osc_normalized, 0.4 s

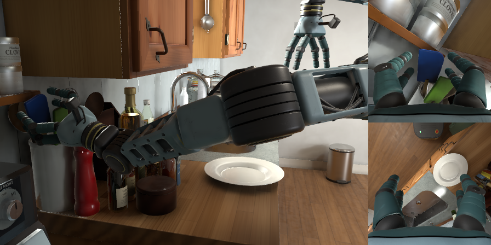R 412 15 355, 0 0 -100, 0 100 0, 112, tips 19 -66 131, 19 66 131, -19 66 131, -19 -66 131. L 495 735 270, 76 58 30, 38 -77 52, 67, tips 19 42 131, 19 -41 131, -19 -41 131, -19 42 131. Camera -243 803 397, 85 -48 -22, -49 -87 0

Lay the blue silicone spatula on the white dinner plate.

[-0.002, -0.002, 0.001, 0.000, 0.000, 0.000, -1.00, 0.000, 0.000, 0.000, 0.000, 0.000, 0.000, 0.000, 0.000, 0.000, 0.000, 0.000, 0.000, 0.010, 0.002, 0.004, 0.000, 0.000, 0.000, -0.20, 0.000, 0.000, 0.000, 0.000, 0.000, 0.000, 0.000, 0.000, 0.000, 0.000, 0.000, 0.000]
